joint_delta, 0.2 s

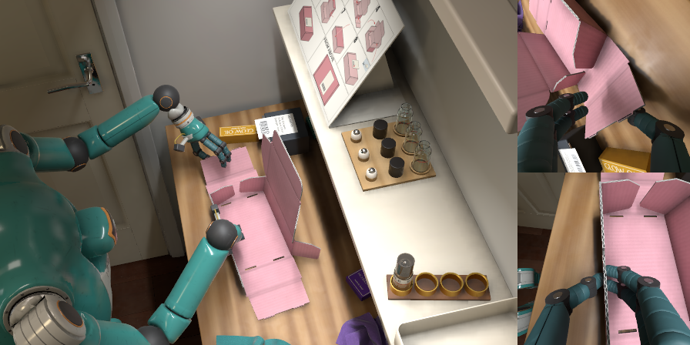R joints 34 -2 -17 96 28 -95 39, 446 39 45, 15 49 -86, 99 -9 12, 0, tips 0 -6 143, 12 8 146, -12 7 145. L joints 28 31 5 91 58 -86 -46, 522 276 68, 35 -49 -80, -45 66 -60, 45, tips 0 32 145, 12 -30 146, -12 -30 147. Torso joints 480. Base. Camera 208 -948 1595, 21 58 -79, 91 -40 -6

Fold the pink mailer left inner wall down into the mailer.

R498499496483496510496500t500522487i500480491m500482492 L496489503535496503532503t500502500i500498500m500497500 T499 B500500500
